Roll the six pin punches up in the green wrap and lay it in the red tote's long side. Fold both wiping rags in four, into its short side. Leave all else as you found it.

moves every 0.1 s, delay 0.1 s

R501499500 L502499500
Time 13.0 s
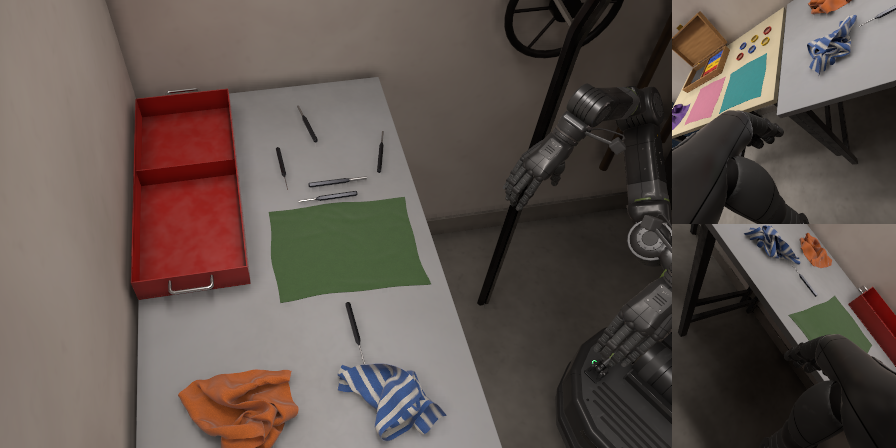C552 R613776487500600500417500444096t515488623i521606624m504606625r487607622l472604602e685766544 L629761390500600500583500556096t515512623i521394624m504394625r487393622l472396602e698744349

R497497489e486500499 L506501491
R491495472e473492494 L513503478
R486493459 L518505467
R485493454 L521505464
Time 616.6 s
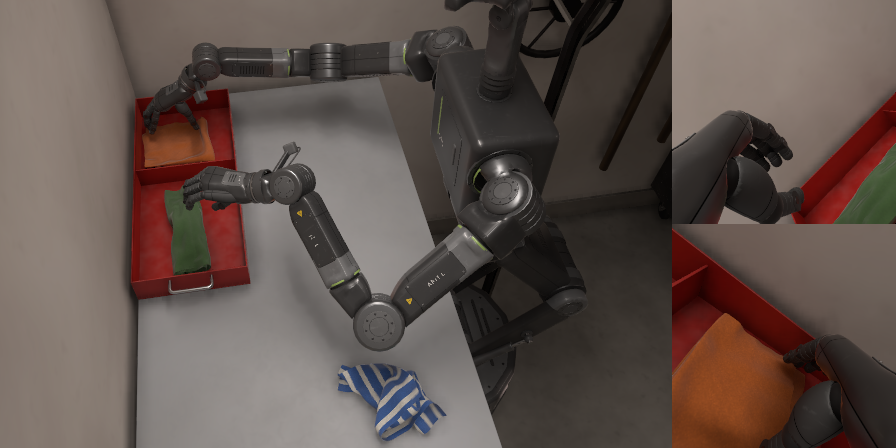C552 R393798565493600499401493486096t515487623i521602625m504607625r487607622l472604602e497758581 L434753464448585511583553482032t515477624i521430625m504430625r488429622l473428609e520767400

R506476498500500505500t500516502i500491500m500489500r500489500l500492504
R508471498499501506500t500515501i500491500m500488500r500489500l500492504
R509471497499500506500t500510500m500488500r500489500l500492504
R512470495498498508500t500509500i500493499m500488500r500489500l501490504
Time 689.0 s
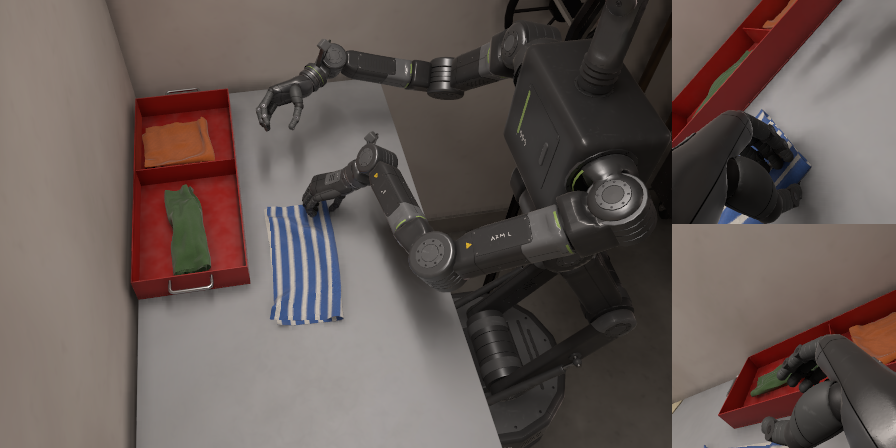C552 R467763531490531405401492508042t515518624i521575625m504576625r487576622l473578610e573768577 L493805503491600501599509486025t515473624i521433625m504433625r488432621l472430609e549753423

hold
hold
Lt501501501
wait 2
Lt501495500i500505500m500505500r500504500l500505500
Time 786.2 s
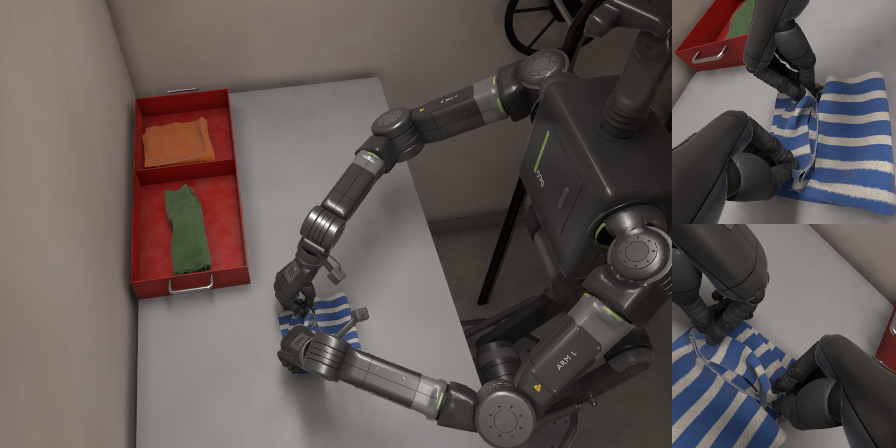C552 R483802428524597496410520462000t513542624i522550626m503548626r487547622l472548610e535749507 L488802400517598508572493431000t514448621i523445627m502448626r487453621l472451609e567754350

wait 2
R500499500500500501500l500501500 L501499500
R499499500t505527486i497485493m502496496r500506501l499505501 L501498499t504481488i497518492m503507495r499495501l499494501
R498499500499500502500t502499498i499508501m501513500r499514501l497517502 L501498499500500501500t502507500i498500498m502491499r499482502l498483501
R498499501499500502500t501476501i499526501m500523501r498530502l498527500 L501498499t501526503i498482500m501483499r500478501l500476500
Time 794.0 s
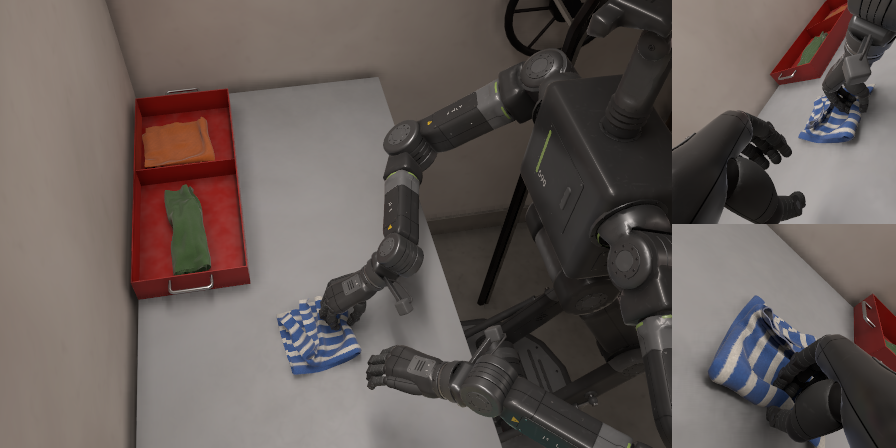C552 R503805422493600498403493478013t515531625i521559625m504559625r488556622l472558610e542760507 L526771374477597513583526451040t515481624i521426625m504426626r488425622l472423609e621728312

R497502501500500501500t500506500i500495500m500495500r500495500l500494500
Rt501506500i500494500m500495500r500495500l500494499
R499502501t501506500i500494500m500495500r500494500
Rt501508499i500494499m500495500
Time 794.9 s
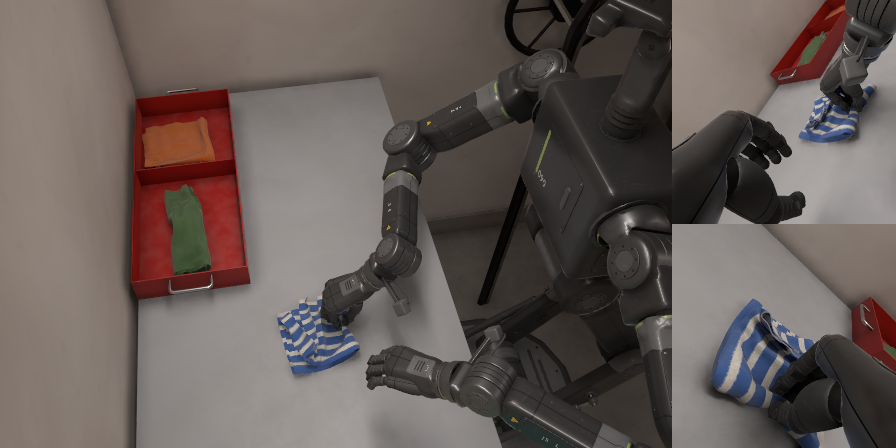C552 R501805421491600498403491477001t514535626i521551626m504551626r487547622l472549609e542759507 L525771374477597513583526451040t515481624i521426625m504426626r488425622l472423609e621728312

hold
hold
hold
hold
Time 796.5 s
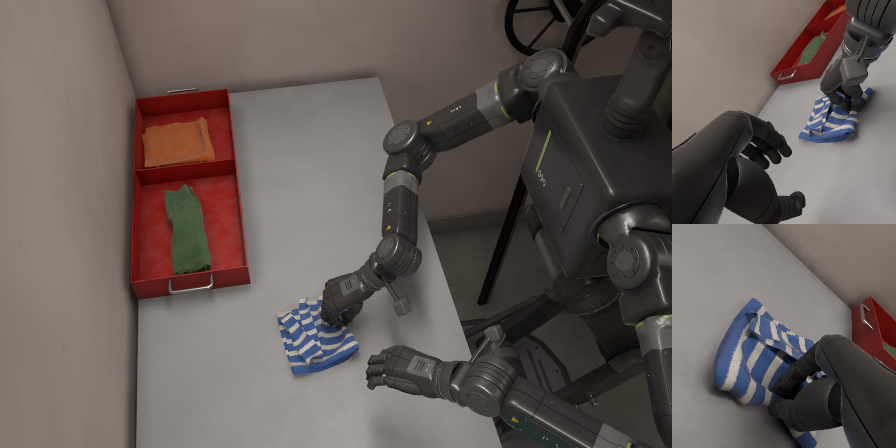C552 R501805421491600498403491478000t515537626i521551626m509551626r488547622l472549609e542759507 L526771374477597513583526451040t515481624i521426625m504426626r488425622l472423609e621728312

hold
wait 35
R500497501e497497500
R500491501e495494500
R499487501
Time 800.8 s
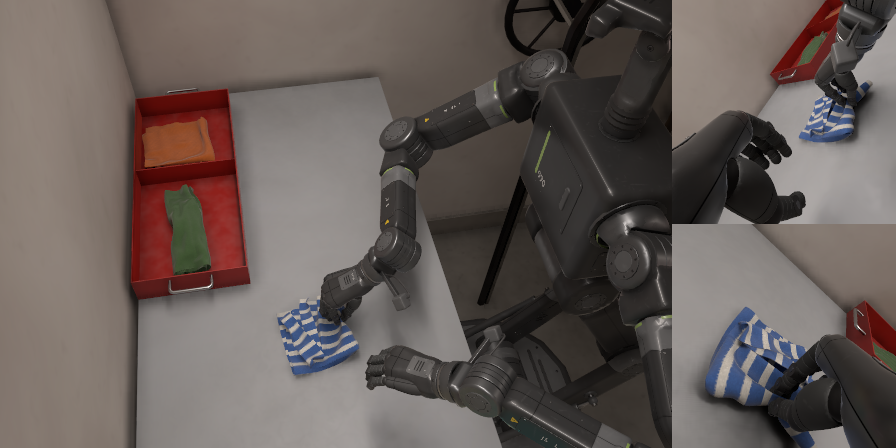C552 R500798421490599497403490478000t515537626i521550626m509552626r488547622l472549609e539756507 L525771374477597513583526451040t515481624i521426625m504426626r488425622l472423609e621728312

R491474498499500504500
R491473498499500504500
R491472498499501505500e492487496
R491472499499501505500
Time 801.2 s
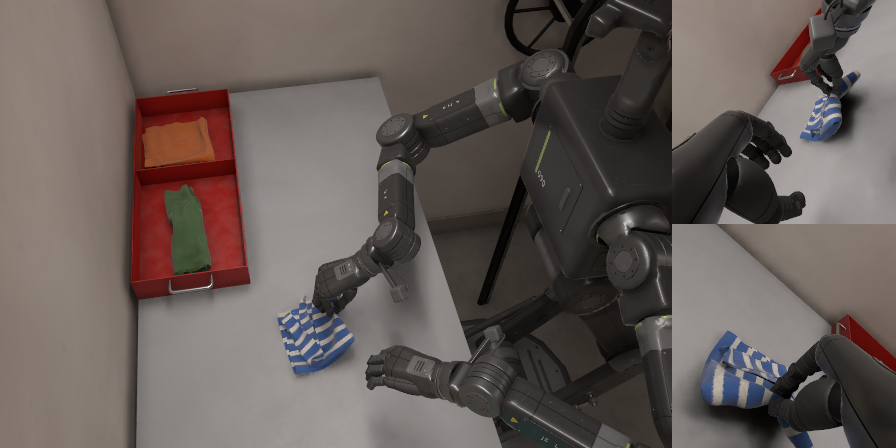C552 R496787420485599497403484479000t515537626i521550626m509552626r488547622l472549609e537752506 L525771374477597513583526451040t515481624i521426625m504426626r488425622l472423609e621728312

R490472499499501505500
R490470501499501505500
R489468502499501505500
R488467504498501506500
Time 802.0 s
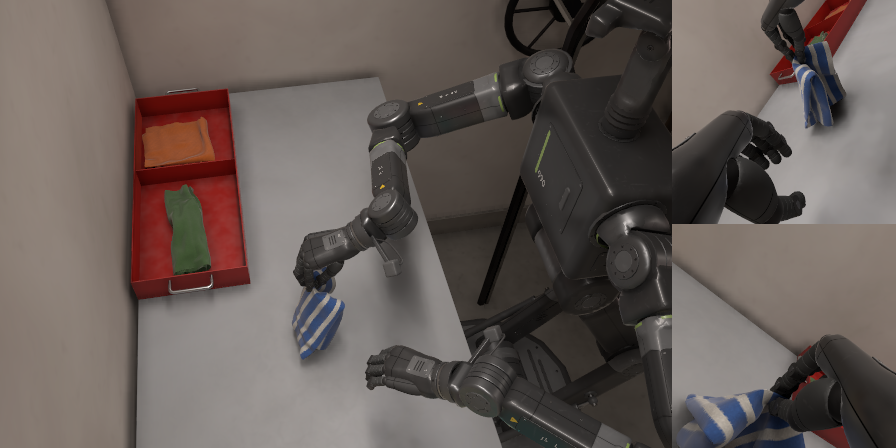C552 R486762421469595494407469482000t514537626i521550626m509552626r488547622l472549609e531741506 L525771374477597513583526451040t515481624i521426625m504426626r488425622l472423609e621728312

R489468504499502506500
R493479503499501504500
R498491502
hold
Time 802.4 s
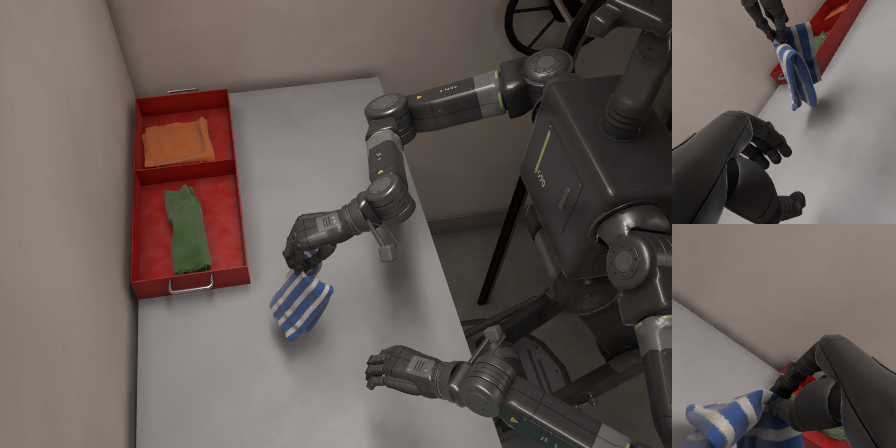C552 R482753422463593494409463484000t514537625i521550626m509552626r488547622l472549609e530738506 L525771374477597513583526451040t515481624i521426625m504426626r488425622l472423609e621728312

hold
hold
hold
hold
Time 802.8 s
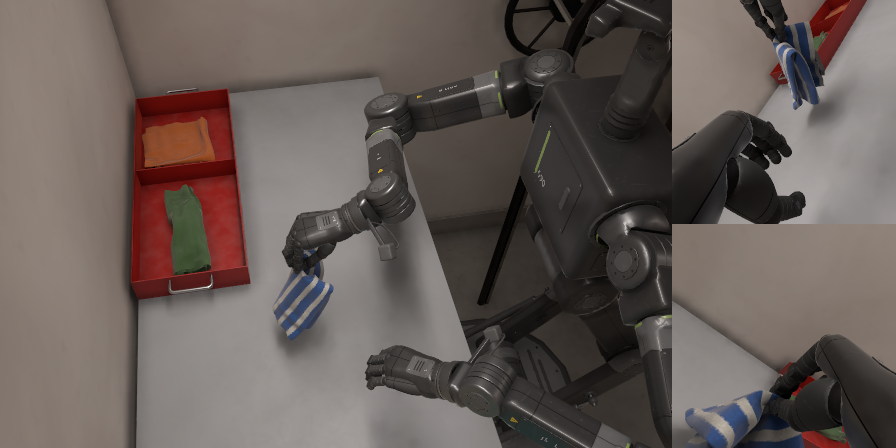C552 R482752422463593494409463484000t514537625i521550626m509552626r488547622l472549609e530738506 L525771374477597513583526451040t515481624i521426625m504426626r488425622l472423609e621728312

hold
hold
hold
hold
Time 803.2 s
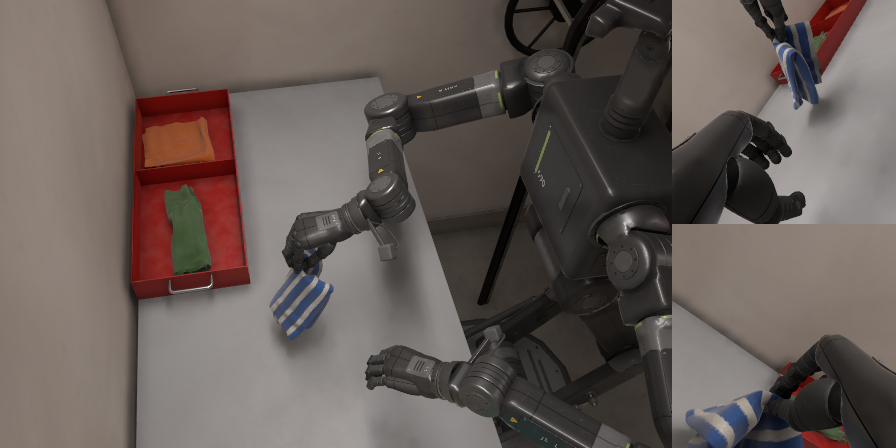C552 R482752422463593494409463484000t514537625i521550626m509552626r488547622l472549609e530738506 L525771374477597513583526451040t515481624i521426625m504426626r488425622l472423609e621728312

hold
hold
hold
hold
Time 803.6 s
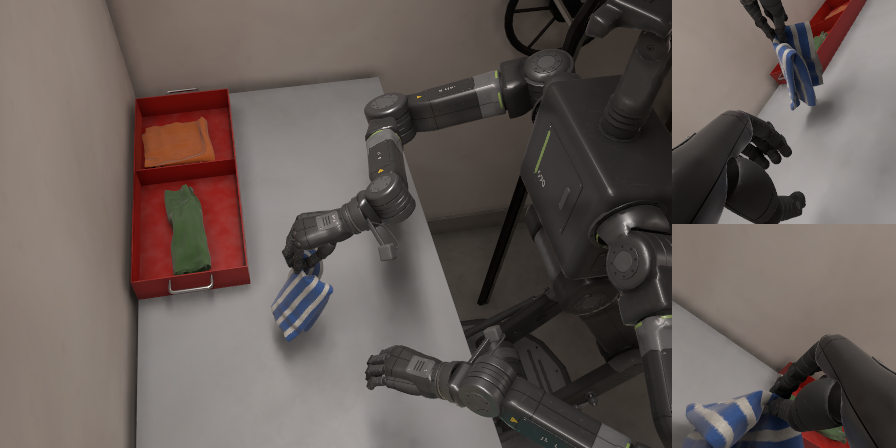C552 R482752422463593494409463484000t514537625i521550626m509552626r488547622l472549609e530738506 L525771374477597513583526451040t515481624i521426625m504426626r488425622l472423609e621728312

hold
hold
hold
hold
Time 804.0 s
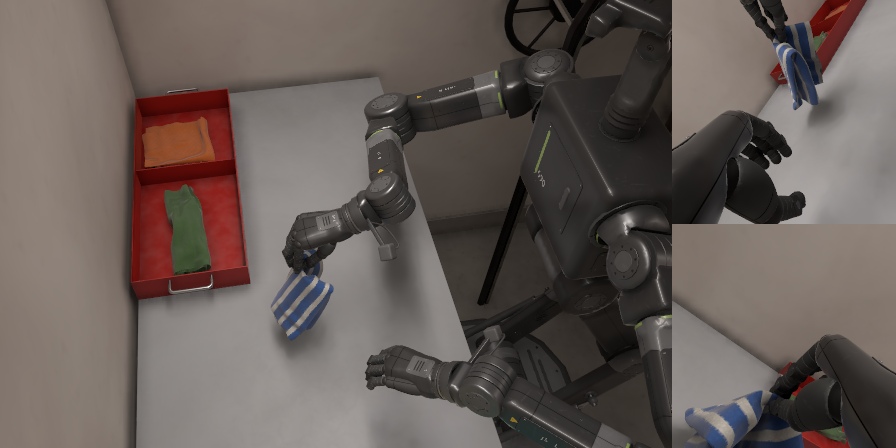C552 R482752422463593494409463484000t514537625i521550626m509552626r488547622l472549609e530738506 L525771374477597513583526451040t515481624i521426625m504426626r488425622l472423609e621728312

hold
hold
hold
hold
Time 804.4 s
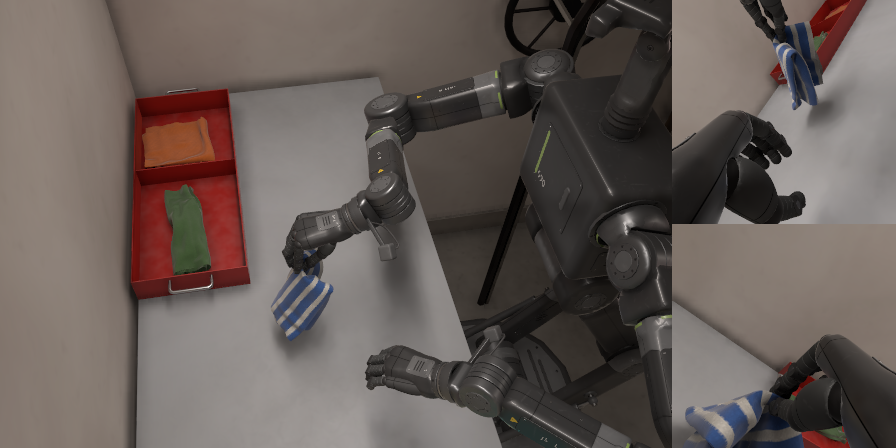C552 R482752422463593494409463484000t514537625i521550626m509552626r488547622l472549609e530738506 L525771374477597513583526451040t515481624i521426625m504426626r488425622l472423609e621728312

hold
hold
hold
hold
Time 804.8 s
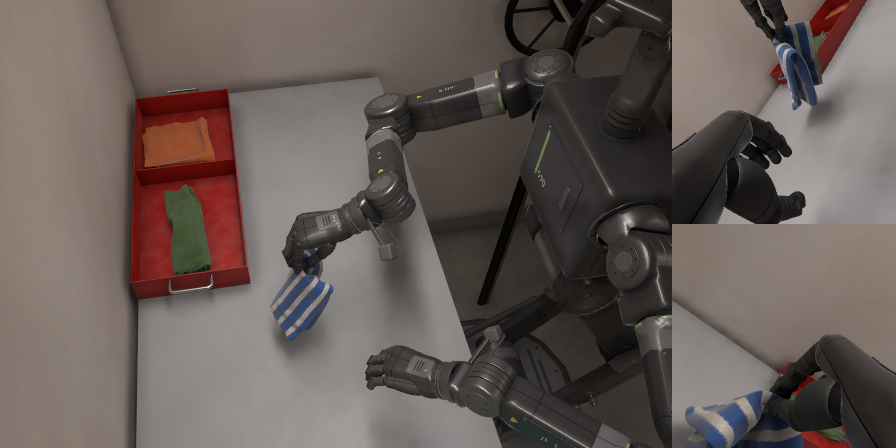C552 R482752422463593494409463484000t514537625i521550626m509552626r488547622l472549609e530738506 L525771374477597513583526451040t515481624i521426625m504426626r488425622l472423609e621728312

Re503508497
Re509522491
Re514532486
Re517533484
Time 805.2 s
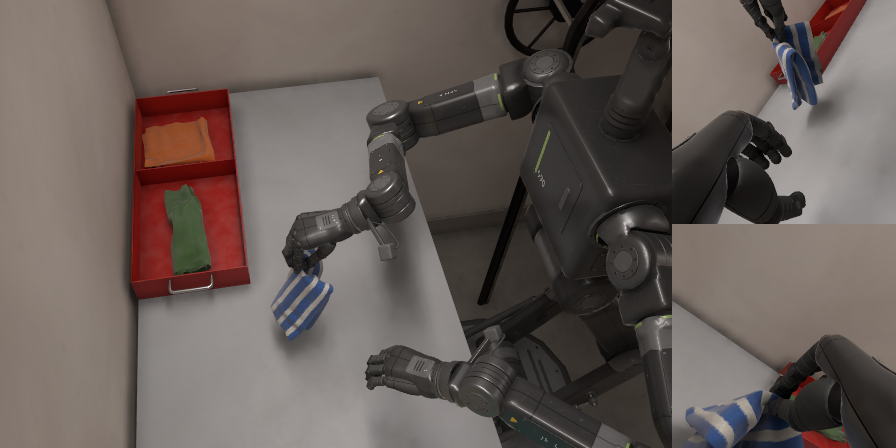C552 R482752422463593493409463484000t514537625i521550626m509552626r488547622l472549609e533745503 L525771374477597513584526451040t515481624i521426625m504426626r488425622l472423609e621728312

Re519532482
Re520529480
Re514519486
hold
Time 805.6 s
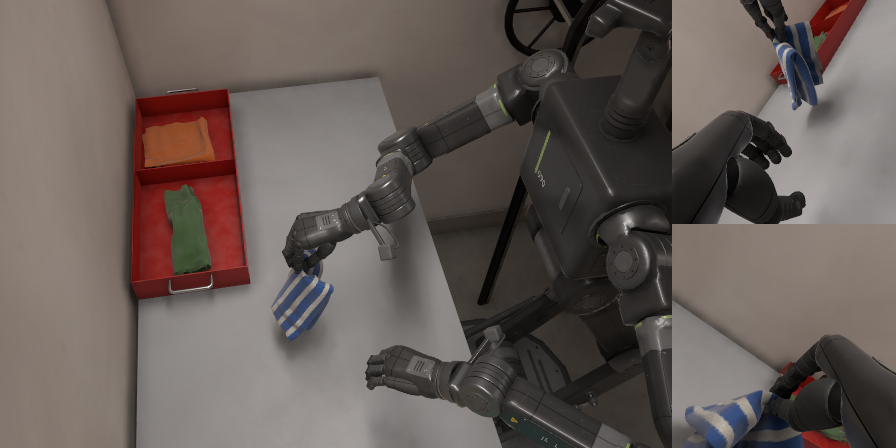C552 R482752422463593494408463484000t514537625i521550626m509552626r488547622l472549609e540756496 L525771374477597513583526451040t515481624i521426625m504426626r488425622l472423609e621728312

hold
hold
hold
R500492519
R499485536500501501500
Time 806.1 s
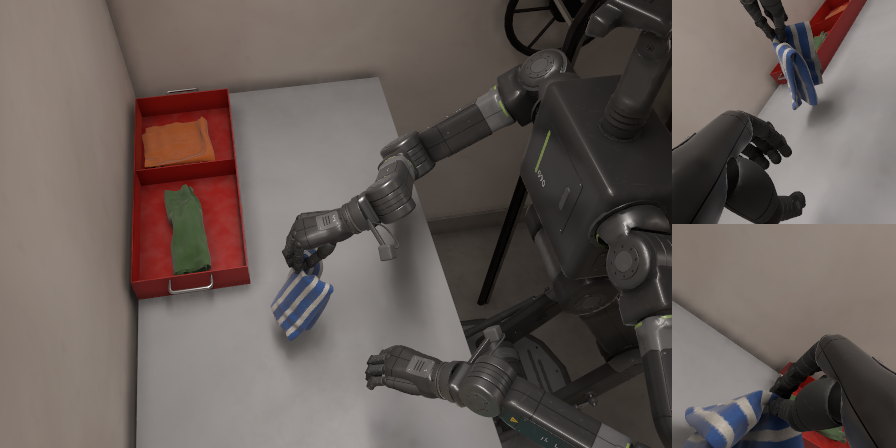C552 R482752424463593494409462484000t514537625i521550626m509552626r488547622l472549609e540756498 L525771374477597513584526451040t515481624i521426625m504426626r488425622l472423609e621728313

R498481547499502502500
R499481547
R499481546500501501500
R499481546500501501500
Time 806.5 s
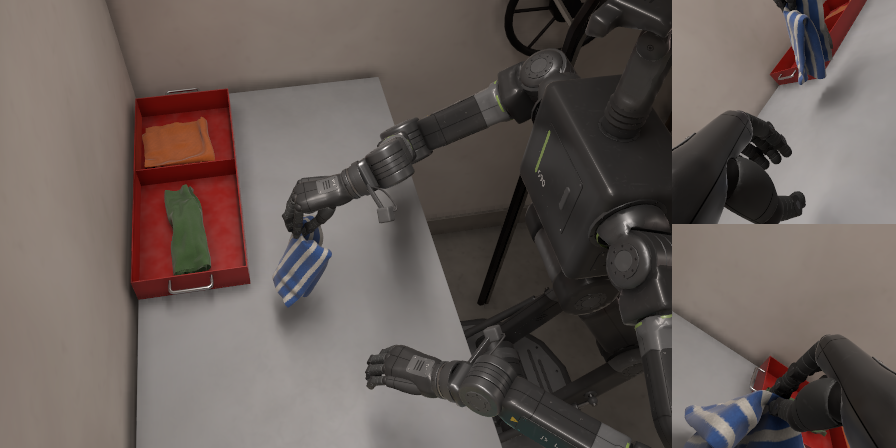C552 R482744443461592494409460486000t514537625i521550626m509552626r488547622l472549609e540756511 L525771374477597513583526451040t515481624i521426625m504426626r488425622l472423609e621728313

R499483547500501501500e502495535
R499485547500501501500e504494536
R499486548500502501500e506494536
R499487547
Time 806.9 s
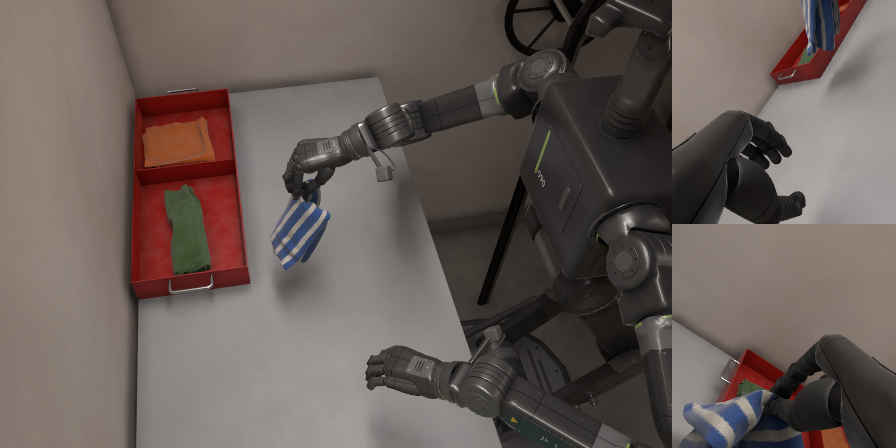C552 R481738461459591494410459488000t514537625i521550626m509552626r488547622l472549609e542755525 L525771374477597513583526451040t515481624i521426625m504426626r488425622l472423609e621728312

R500488548
R500488548
R500490548500501500500
R500490548
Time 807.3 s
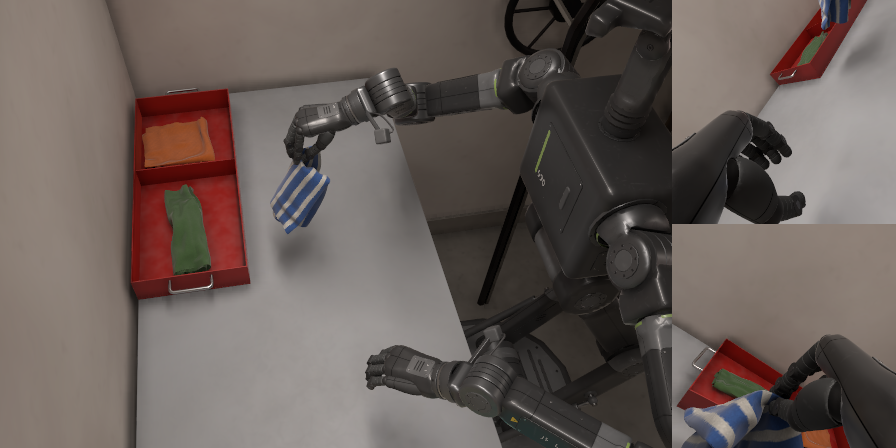C552 R482734481459591495410459489000t514537625i521550626m509552626r488547622l472549609e548753539 L525771374477597513583526451040t515481624i521426625m504426626r488425622l472423609e621728312

R500490549500501501500
R500489548500501501500
R500489549
R499490548500501500500
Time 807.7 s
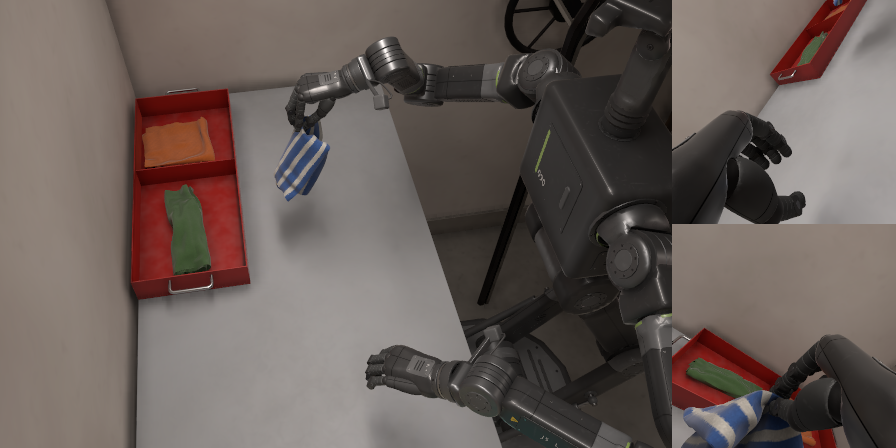C552 R482730500458591495410458490000t514537625i521550626m509552626r488547622l472549609e556750553 L525771374477597513583526451040t515481624i521426625m504426626r488425622l472423609e621728312

R499490549
R500490544500501501500
R500493528
R500497512
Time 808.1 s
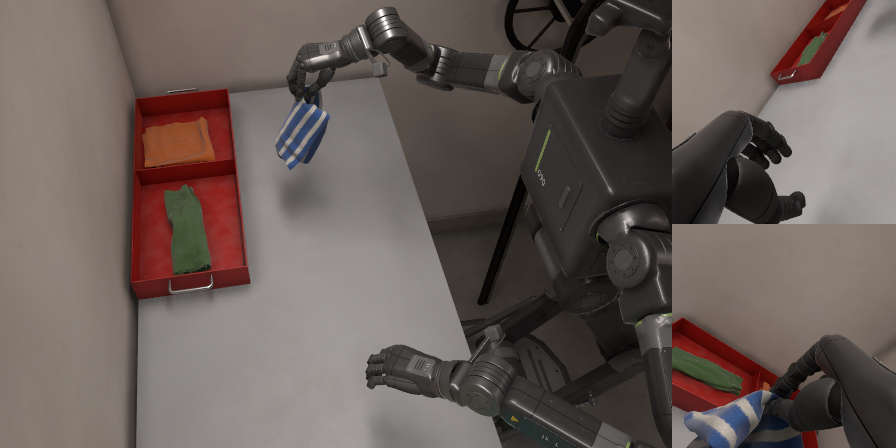C552 R482726517457590495410457491000t514537625i521550626m509552626r488547622l472549609e565747562 L526771374477597513583526451040t515481624i521426625m504426626r488425622l472423609e621728312

hold
hold
hold
hold
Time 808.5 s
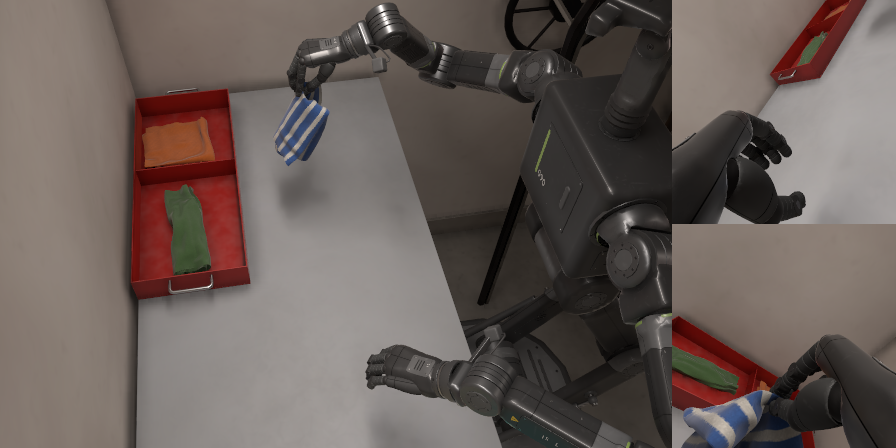C552 R482726517458590496410457491000t514537625i521550626m509552626r488547622l472549609e565747563 L525771374477597513583526451040t515481624i521426625m504426626r488425622l472423609e621728312

hold
R500500499
hold
hold
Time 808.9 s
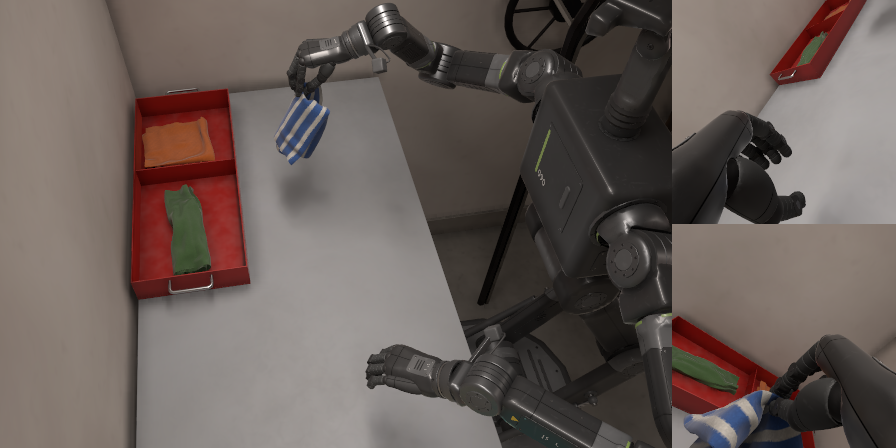C552 R482726517458590496410457491000t514537625i521550626m509552626r488547622l472549609e565747562 L525771374477597512583526451040t515481624i521426625m504426626r488425622l472423609e621728312

hold
hold
hold
hold
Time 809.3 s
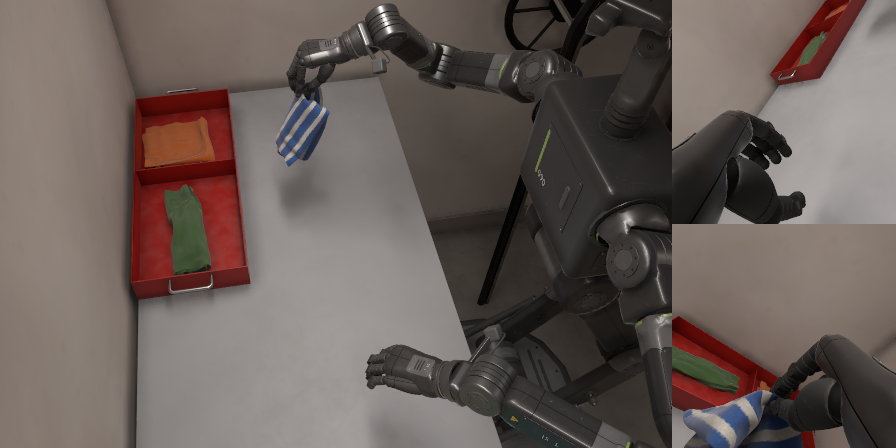C552 R482726517458590496410457491000t514537625i521550626m509552626r488547622l472549609e565747562 L525771374477597512583526451040t515481624i521426625m504426626r488425622l472423609e621728312

hold
hold
hold
hold
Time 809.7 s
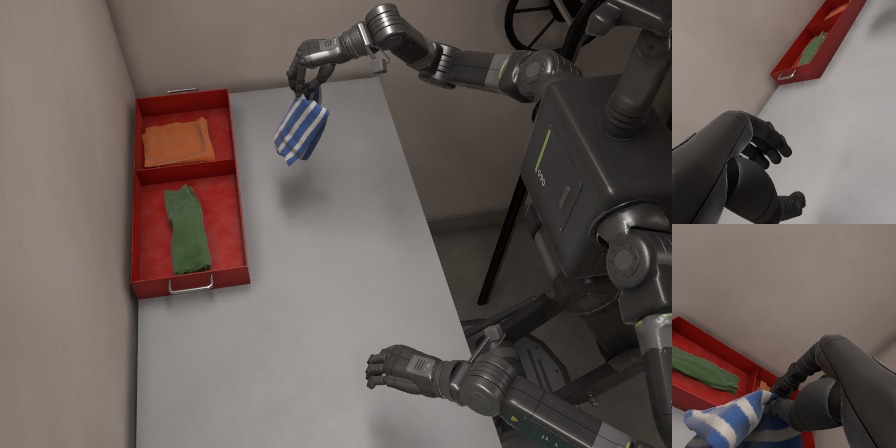C552 R482726517458590496410457491000t514537625i521550626m509552626r488547622l472549609e565747562 L525771374477597512583526451040t515481624i521426625m504426626r488425622l472423609e621728312

hold
hold
hold
hold
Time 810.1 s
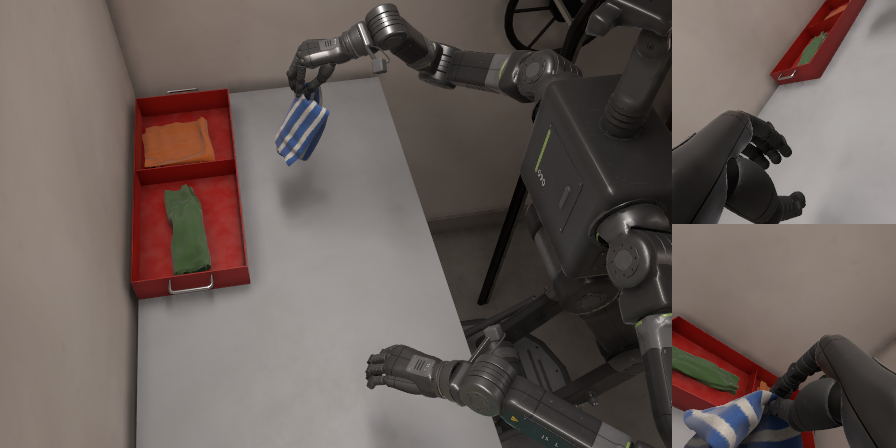C552 R482726517458590496410457491000t514537625i521550626m509552626r488547622l472549609e565747562 L525771374477597512583526451040t515481624i521426625m504426626r488425622l472423609e621728312

hold
hold
hold
hold
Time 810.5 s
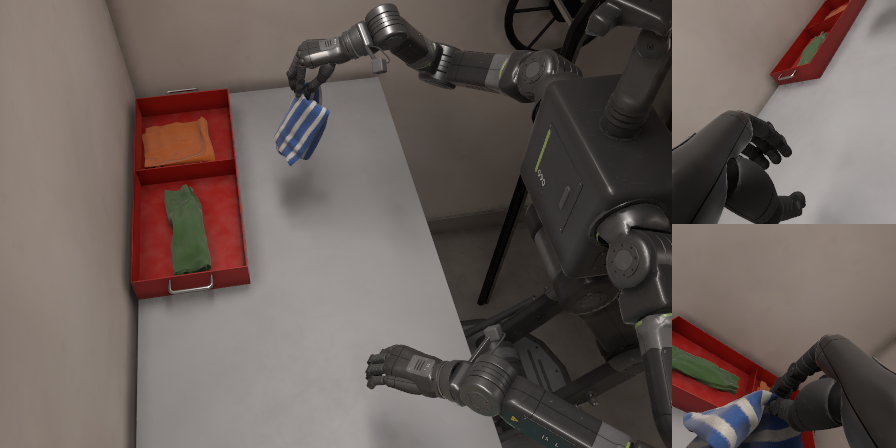C552 R482726517458590496410457491000t514537625i521550626m509552626r488547622l472549609e565747562 L525771374477597512583526451040t515481624i521426625m504426626r488425622l472423609e621728312

hold
hold
hold
B501498500
B506491500
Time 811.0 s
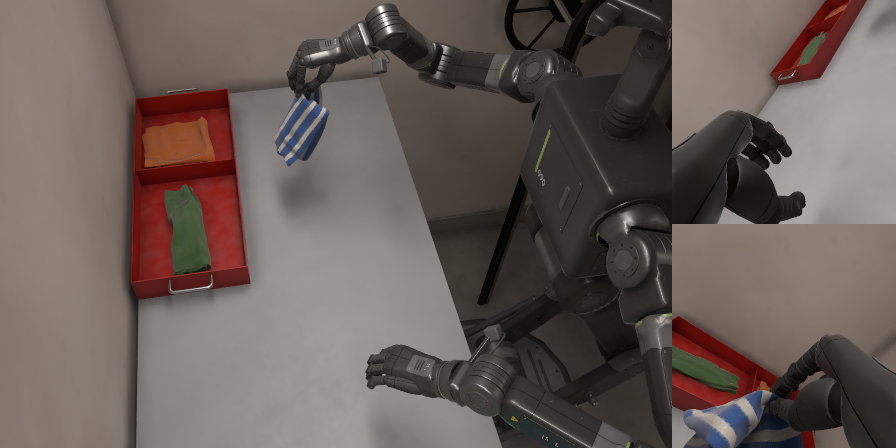C552 R482726517458590496410457491000t514537625i521550626m509552626r488547622l472549609e564747563 L525771374477597512583526451040t515481624i521426625m504426626r488425622l472423609e621728313

B514480500
B522469500
B529459500
B534452500
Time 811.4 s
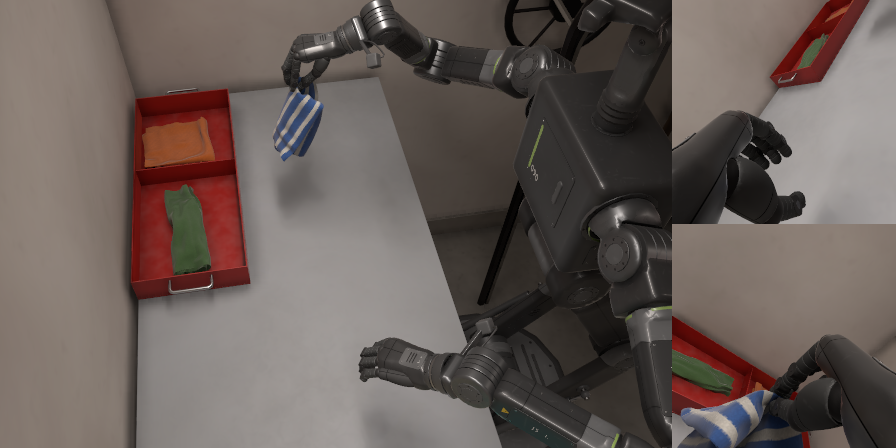C552 R475726524457590496410457491000t514537625i521550626m509552626r488547622l472549609e555747573 L519771381477596513583526451040t515481624i521426625m504426626r488425622l472423609e611729323

B537449501
B537448501
R501498497500500500500 B534451500
B529458500
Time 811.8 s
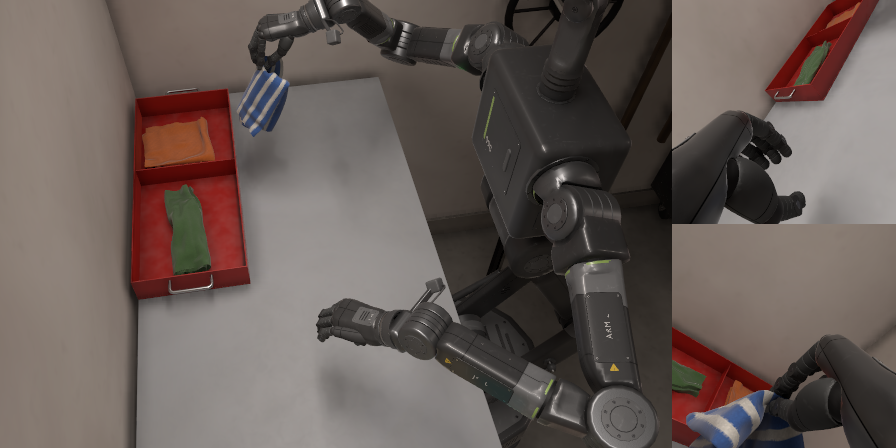C552 R455727545458591495410458491000t514537625i521550626m509552626r488547622l472549609e537747592 L499771402477597512584526452040t515481624i521426625m504426626r488425622l472423609e594728342

B523467500
R504497497 B516477500
B508489500
hold
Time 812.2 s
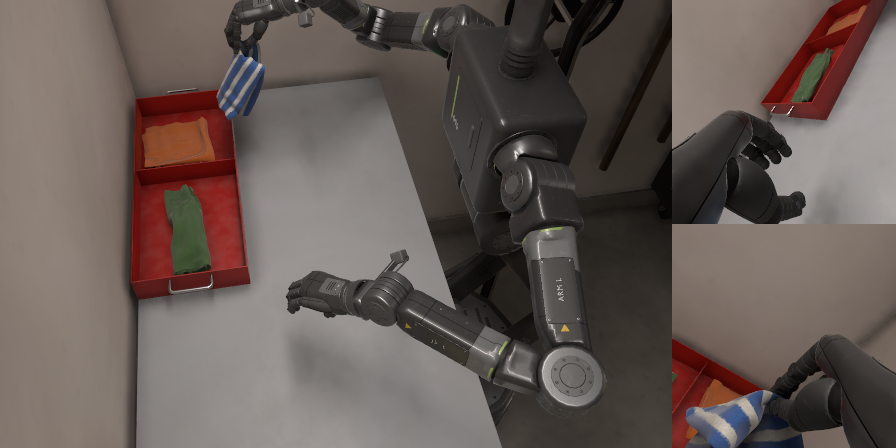C552 R445727556458591495410458491000t514537625i521550626m509552626r488547622l472549609e528747601 L489771413478597512584525451040t515481624i521426625m504426626r488425622l472423609e585727351

hold
hold
hold
hold
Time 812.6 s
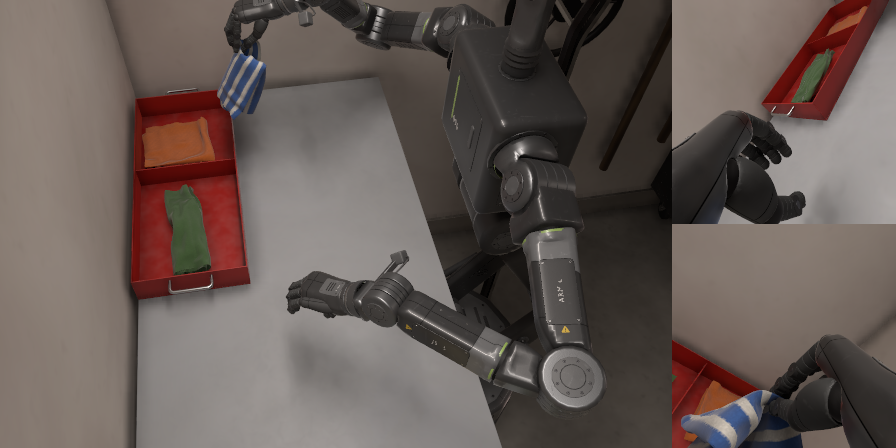C552 R446726555458590496410457491000t514537625i521550626m509552626r488547622l472549609e528747601 L490771412477597513584526452040t515481624i521426625m504426626r488425622l472423609e585728351

hold
hold
hold
hold
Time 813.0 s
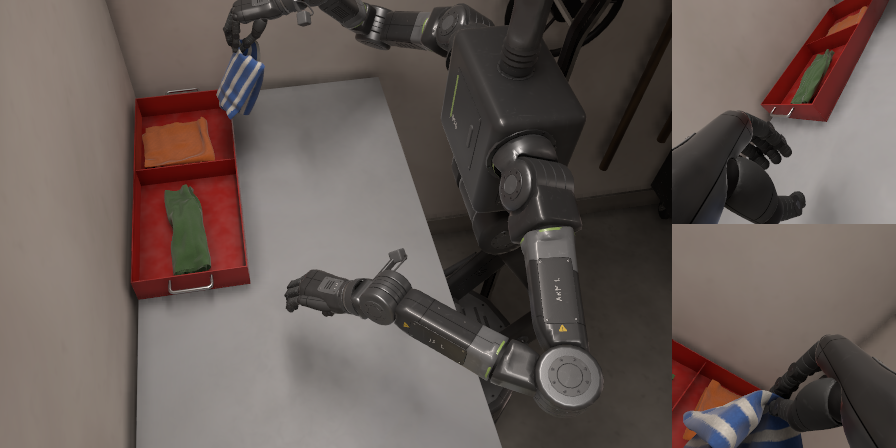C552 R445727556458591495410458491000t514537625i521550626m509552626r488547622l472549609e528747601 L489771413477597512584526452040t515481624i521426625m504426626r488425622l472423609e585728351

hold
R500500500 L500500500
R500506501e500505501 L500505500e500507500
R500514500e500513502 L500514500e500516500
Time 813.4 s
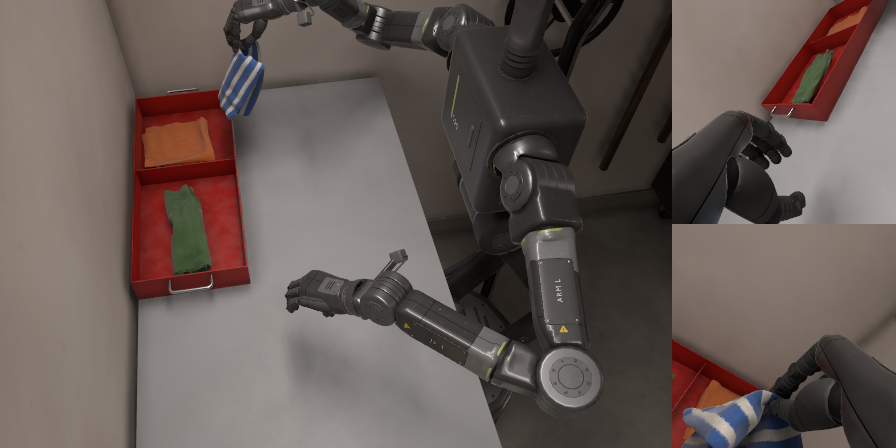C552 R445727556458591495410458491000t514537625i521550626m509552626r488547622l472549609e528747601 L489771413477597512584526452040t515481624i521426625m504426626r488425622l472423609e585728351

R500523500e500520503 L500523501e499523500
R500526500e501523503 L500526501e499525500
R500526500e501523503 L500526500e500525500
R500522500e499521502 L500522500e500522499
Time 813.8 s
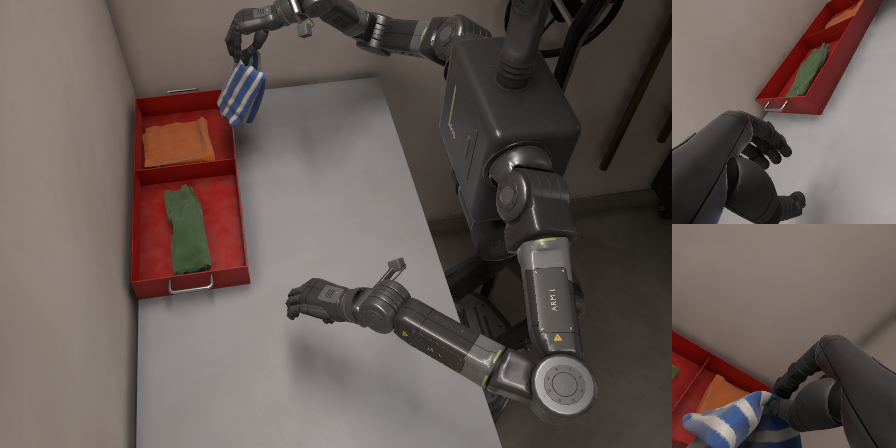C552 R445737556458591495410458491000t514537625i521550626m509552626r488547622l472549609e529756602 L489781413477597512584526452040t515481624i521426625m504426626r488425622l472423609e585738351

R500514500e497516502 L500515500e499516499
Re497507502 Le500507499
hold
hold
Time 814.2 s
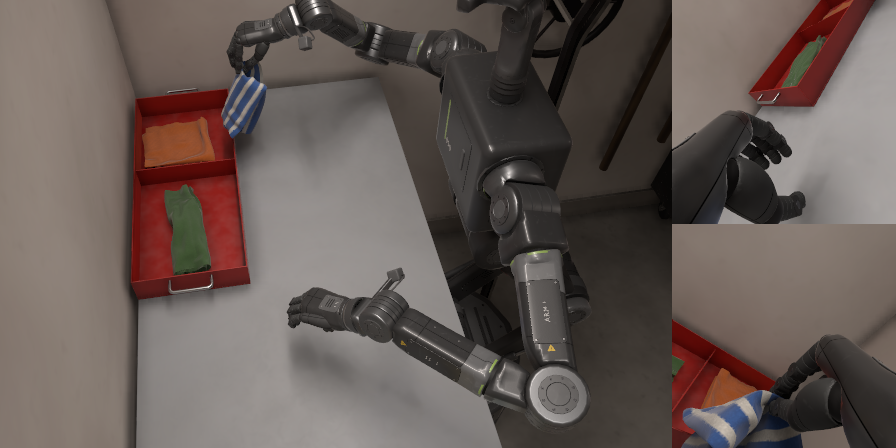C552 R445742556458591495410457491000t514537625i521550626m509552626r488547622l472549609e528760603 L489786413477597512584526452040t515481624i521426625m504426626r488425622l472423609e585742351

R501500500
hold
hold
hold
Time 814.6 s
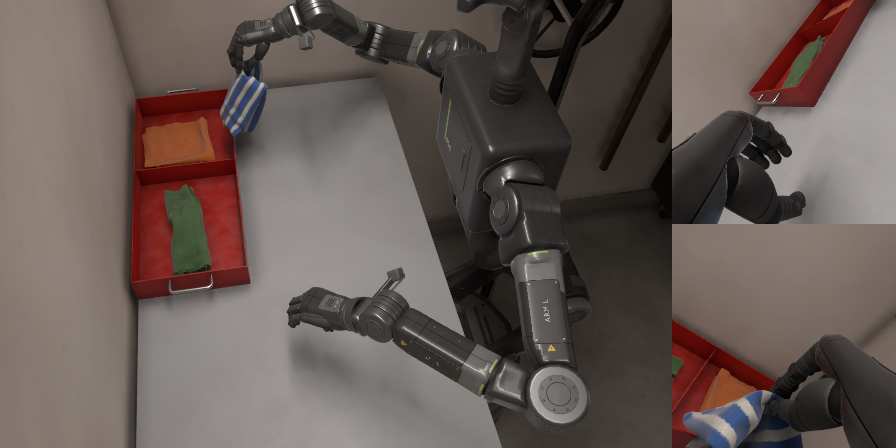C552 R445741556458591495410457491000t514537625i521550626m509552626r488547622l472549609e528760603 L489786413477597512584526452040t515481624i521426625m504426626r488425622l472423609e585742351

hold
hold
hold
hold
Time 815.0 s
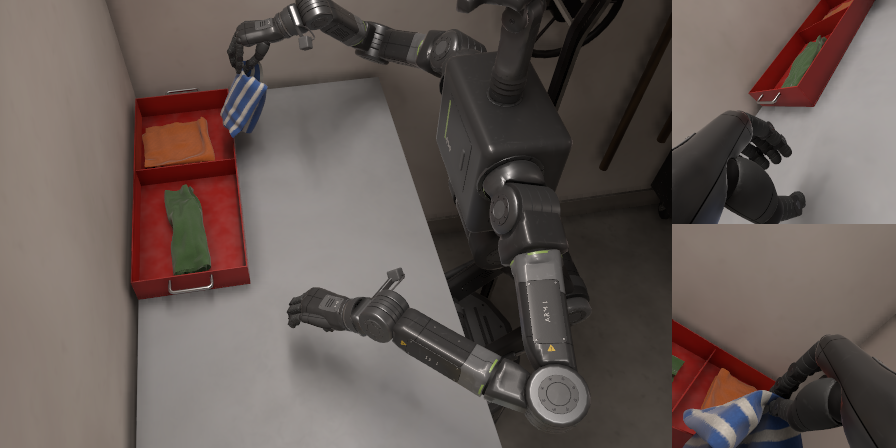C552 R445742556458591495410458491000t514537625i521550626m509552626r488547622l472549609e528760603 L489786413477597512584526452040t515481624i521426625m504426626r488425622l472423609e585742351

hold
hold
hold
hold
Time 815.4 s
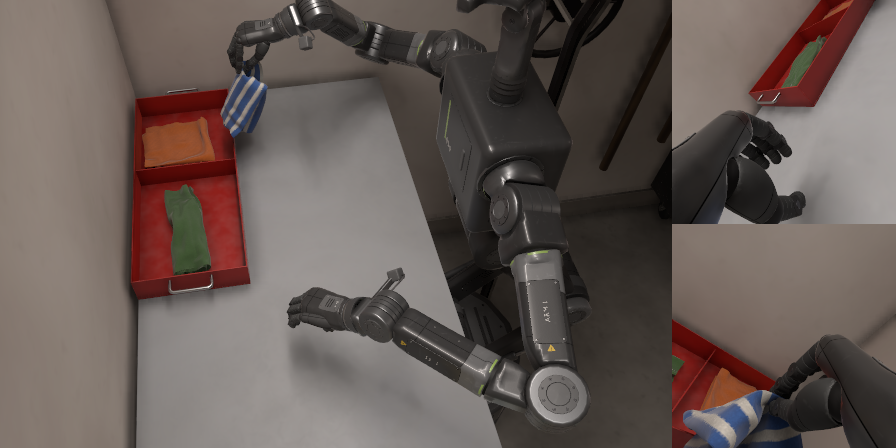C552 R445742556458591495410458491000t514537625i521550626m509552626r488547622l472549609e528760603 L489786413477597512584526452040t515481624i521426625m504426626r488425622l472423609e585742351

hold
R506509499
R512518498500500499500
R514524498
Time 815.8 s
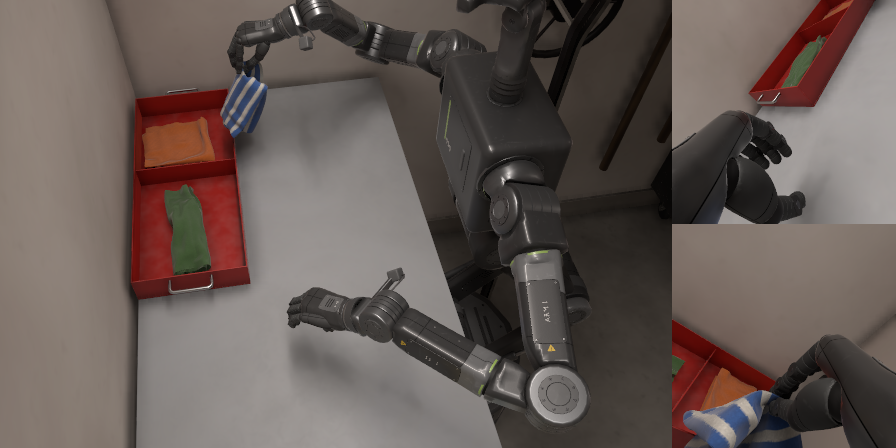C552 R447744555458591495410458491000t514537625i521550626m509552626r488547622l472549609e531762604 L489786413477597512584526452040t515481624i521426625m504426626r488425622l472423609e585742351

R512524499500501499500
R508526501501501498500
R503525504
R496523506500500498500
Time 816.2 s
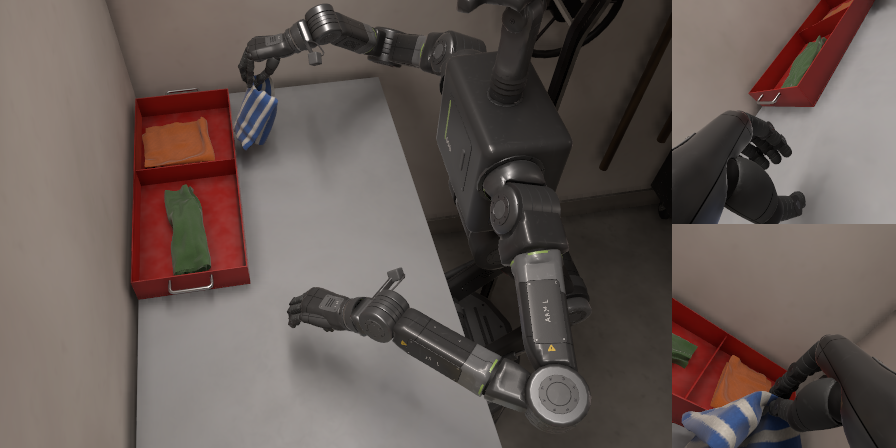C552 R451754555460591496409460491000t514537625i521550626m509552626r488547622l472549609e538766605 L489786413477597512584526452040t515481624i521426625m504426626r488425622l472423609e585742351

R490522508
R483518509500500498500
R478513509
R475508509
